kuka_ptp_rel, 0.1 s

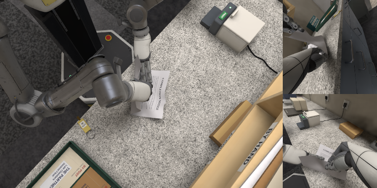R joints 22 27 -31 131 48 -98 42, 454 -73 132, -42 19 -89, 82 50 -28, 0, tips 18 46 135, 19 58 137, 7 48 68, -11 47 60. L joints 56 40 -120 125 -15 -68 81, 386 59 -13, 22 15 -96, -60 80 -1, 39, tips 31 -105 100, 29 -154 105, 5 -166 110, -19 -156 106. Torso joints 850. Camera 623 -233 953, -15 17 -97, 75 66 -1

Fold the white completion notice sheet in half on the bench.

R: PTP_REL {A1 2.90, A2 0.56, A3 -1.61, A4 -2.67, A5 3.03, A6 -1.04, A7 1.97}
R: GRIP(0.1)
L: PTP_REL {A1 -0.03, A2 -0.04, A3 -0.01, A4 -0.01, A5 -0.03, A6 -0.06, A7 -0.01}
L: GRIP(41.1)
